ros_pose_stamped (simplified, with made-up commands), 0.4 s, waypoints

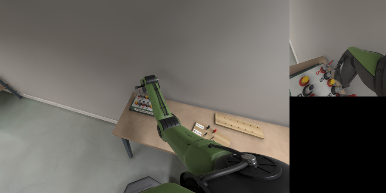R 705 -194 140, 8 -2 -100, 99 -7 8, 0, tips 18 37 106, 19 52 108, 7 44 68, -10 42 60. Base. Head -17 49. Camera 125 -23 755, 63 -20 -75, -30 -96 0
pose: {position: {x: 0.7051, y: -0.1935, z: 0.1401}, orientation: {x: 0.731, y: 0.682, z: 0.021, w: 0.033}}
gripper: {position: 0.0000}
thumb: {thumb_x: 0.0175, thumb_y: 0.0369, thumb_z: 0.1055}
index: {index_x: 0.0191, index_y: 0.0522, index_z: 0.1075}
middle: {middle_x: 0.0067, middle_y: 0.0435, middle_z: 0.0675}
ring: {ring_x: -0.0101, ring_y: 0.0416, ring_z: 0.0600}
base: {forward: 0.0000, left: 0.0000, turn_left: 0.000}
head: {pan: -0.300, tilt: 0.850}

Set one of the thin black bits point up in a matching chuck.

pose: {position: {x: 0.7060, y: -0.1941, z: 0.1363}, orientation: {x: 0.720, y: 0.690, z: 0.033, w: 0.062}}
gripper: {position: 0.0003}
thumb: {thumb_x: 0.0179, thumb_y: 0.0389, thumb_z: 0.1045}
index: {index_x: 0.0191, index_y: 0.0500, index_z: 0.1063}
middle: {middle_x: 0.0067, middle_y: 0.0435, middle_z: 0.0671}
ring: {ring_x: -0.0101, ring_y: 0.0411, ring_z: 0.0600}
head: {pan: -0.297, tilt: 0.850}
